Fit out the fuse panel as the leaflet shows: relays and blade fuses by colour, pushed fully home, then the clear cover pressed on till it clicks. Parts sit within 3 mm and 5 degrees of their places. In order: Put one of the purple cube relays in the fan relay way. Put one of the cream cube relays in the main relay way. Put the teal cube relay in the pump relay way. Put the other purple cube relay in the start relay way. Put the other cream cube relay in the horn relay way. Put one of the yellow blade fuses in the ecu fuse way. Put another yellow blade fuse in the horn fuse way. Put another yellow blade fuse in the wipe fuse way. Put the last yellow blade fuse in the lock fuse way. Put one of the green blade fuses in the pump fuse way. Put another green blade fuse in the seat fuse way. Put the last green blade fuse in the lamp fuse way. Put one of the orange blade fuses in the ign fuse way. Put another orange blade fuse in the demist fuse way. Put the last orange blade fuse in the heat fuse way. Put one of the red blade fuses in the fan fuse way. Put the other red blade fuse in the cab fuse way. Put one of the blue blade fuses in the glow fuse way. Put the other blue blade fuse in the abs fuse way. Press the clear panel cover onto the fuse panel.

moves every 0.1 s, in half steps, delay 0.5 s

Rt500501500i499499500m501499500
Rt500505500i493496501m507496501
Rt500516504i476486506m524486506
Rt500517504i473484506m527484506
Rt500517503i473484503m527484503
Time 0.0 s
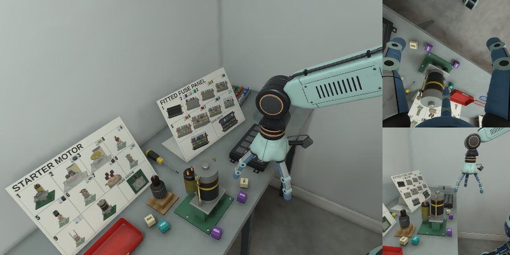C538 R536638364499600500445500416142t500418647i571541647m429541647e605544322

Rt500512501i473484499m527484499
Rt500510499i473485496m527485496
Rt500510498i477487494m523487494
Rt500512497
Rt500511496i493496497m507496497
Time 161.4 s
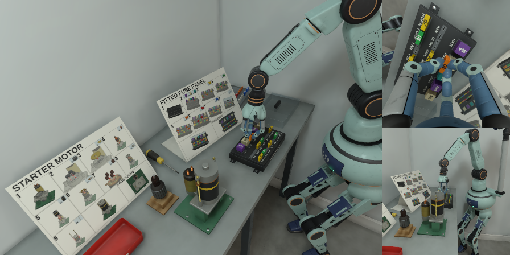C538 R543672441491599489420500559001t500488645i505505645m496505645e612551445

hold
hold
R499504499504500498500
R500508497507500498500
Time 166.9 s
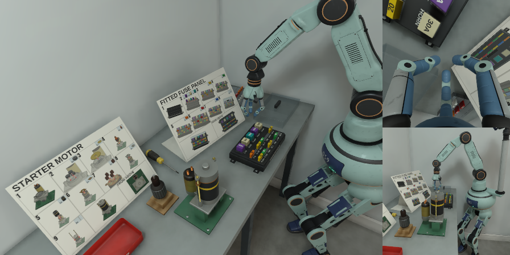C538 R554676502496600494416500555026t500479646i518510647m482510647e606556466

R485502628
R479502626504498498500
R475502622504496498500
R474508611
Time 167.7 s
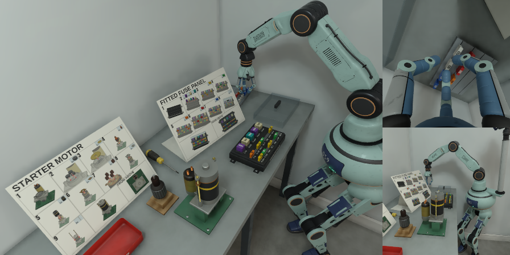C538 R553676558499600498414500550026t500479646i518510647m482510647e599578498

hold
hold
hold
R500512500
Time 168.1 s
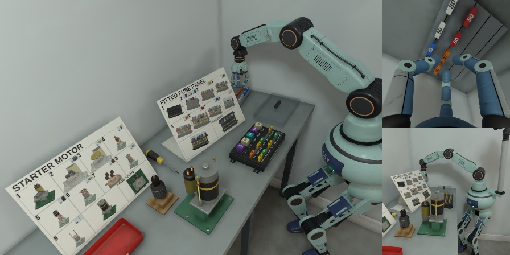C538 R549680575500600499413501549026t500479646i518510647m482510647e596592507

R500524500
R500530500
R501526499
R501516499
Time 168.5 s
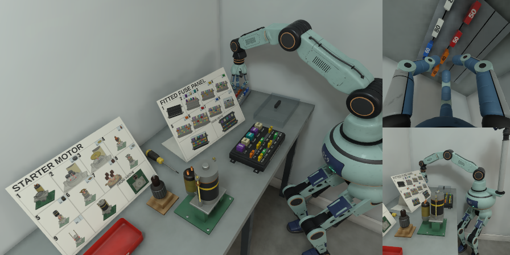C538 R549682575500600500413500549026t500479646i518510647m482510647e596592507

hold
hold
hold
Rt500504501i495497500m505497500
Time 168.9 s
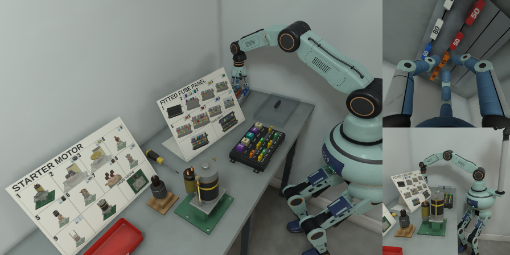C538 R549687575500600500413500549026t500479646i518510647m482510647e595594508

hold
Rt500505500i495497500m505497500
Rt500506499i495497499m505497499
Rt500506500i495497500m505497500
Rt500501500i495497500m505497500
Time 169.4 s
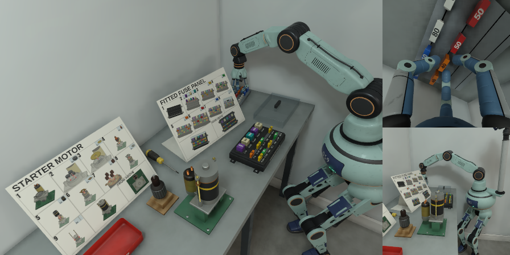C538 R549688575500600500413500549025t500480647i518510647m482510647e595594508

Ri495497499m505497499
Ri494496499m506496499
Ri494496499m506496499
Rt500501499
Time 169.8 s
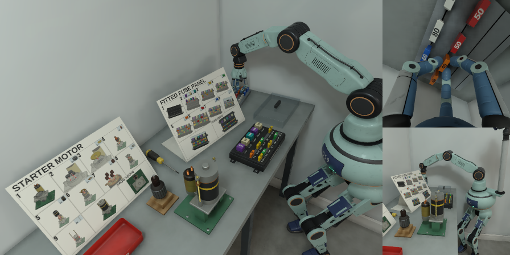C538 R549688575500600500413500549013t500485647i512507647m488507647e595594508

Rt500516492i484490488m516490488
Rt500529482i470482471m530482471
Rt500537473i462478455m538477455
Ri463478457m537478457
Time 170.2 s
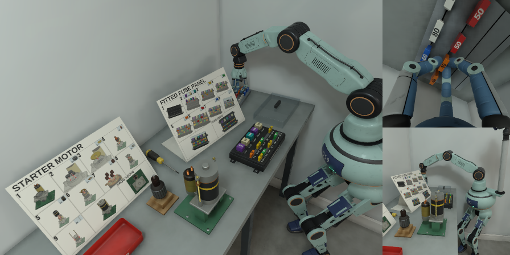C538 R549688575500600500413500549007t500483648i508505648m492505648e595594508

R500490500t500534475
R499474501i464478458
R501448496
R502420483
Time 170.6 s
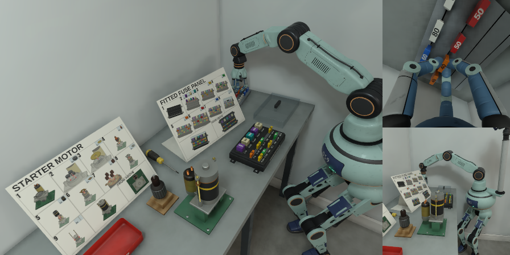C538 R549688575500600500413500549001t500487646i505503645m495503646e595594508

R506412454500502500500
R511428419500504500500
R513448394499504499500
R516462383499504499500
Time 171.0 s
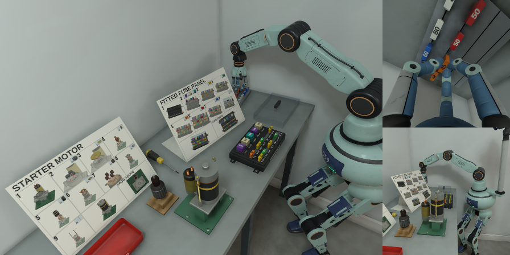C538 R549682574500600500413500549001t500487646i505504645m495504646e596591507

R517474376499504499500
R516486373499504499500
R515496374499504499500
R516506373499504499500
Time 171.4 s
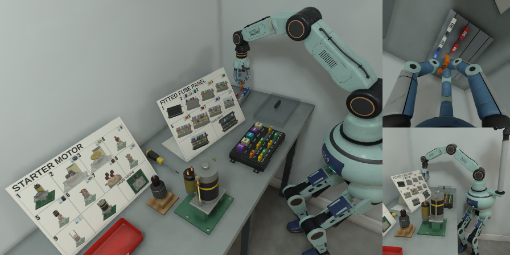C538 R552666559499600500414499551001t500487646i505504645m495504646e600574493

R518512374499504499500
R518516374499504499500
R515516374499504499500
R515516374497504500500
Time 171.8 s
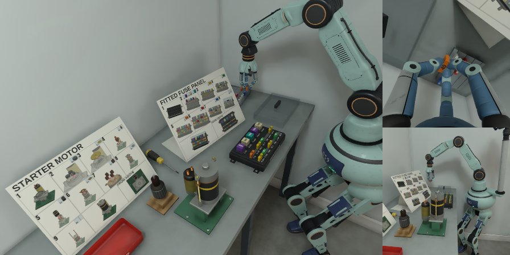C538 R555663532500600501415499553000t500487646i505504645m495504646e607559474

R517516376497504500500
R517516376500506500500
R516516383
R513514394497504500500
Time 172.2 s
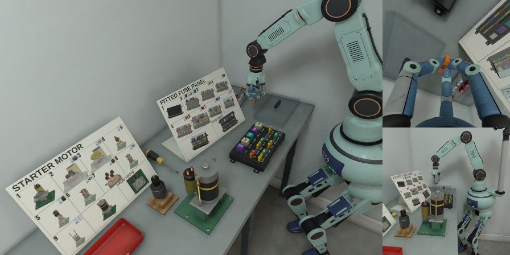C538 R560666504500600501417500556000t500487646i505504645m495504646e613552460

R509518423
R505524459
R500522484
hold
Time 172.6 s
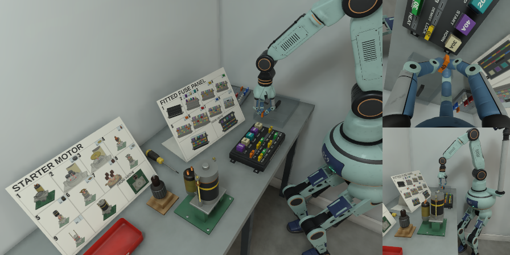C538 R564669477500600501419499559000t500487646i505504645m495504646e621547449

hold
R500500500
hold
R500508500500502500500
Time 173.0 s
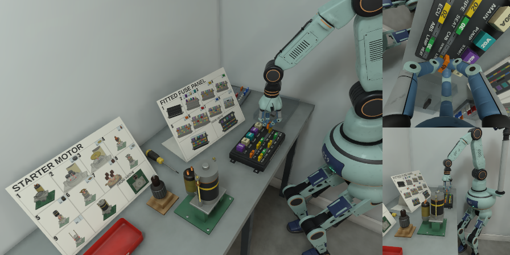C538 R566674466500600500420500560000t500487646i505504645m495504646e621547447

R499522499503504500500
R499530499504504498500
R500528500503502500500
R500520500501502501500
R500514500
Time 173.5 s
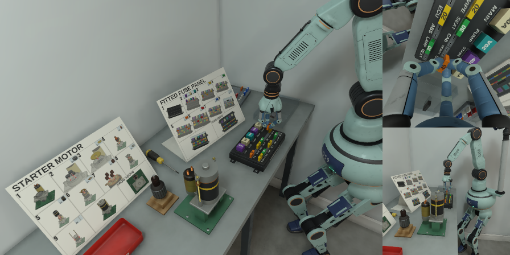C538 R566674466500600500420500560000t500487646i505504645m495504646e621548448

R500510500
hold
hold
R500502500
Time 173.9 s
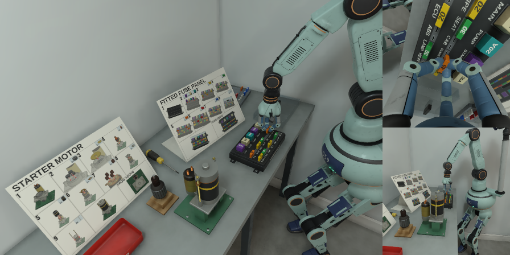C538 R565680466500600502421499562000t500487646i505504645m495504646e616549448

hold
R500506500
R500514500
R500522500
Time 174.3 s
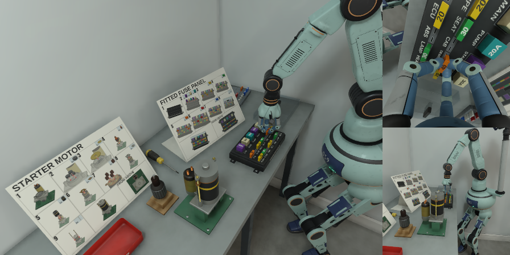C538 R565681466500600502422499562000t500487645i505504645m495504645e615550449

R500526500m536478458
R501528499
R501528499
R500522500i464478459
hold
